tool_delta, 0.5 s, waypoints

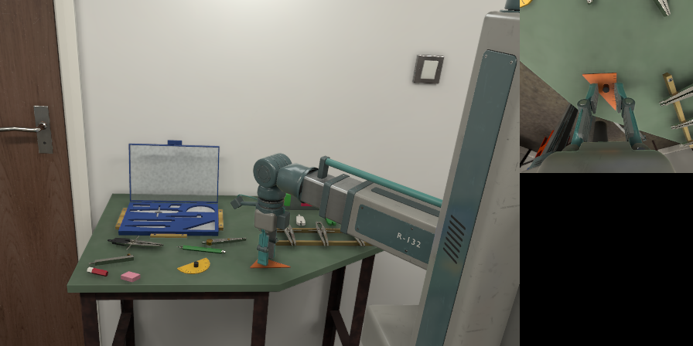R 54 605 990, 0 100 0, 45 0 90, 27. Camera 630, 2 36 93, 100 -6 0

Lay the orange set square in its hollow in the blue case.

R500500502500500500482
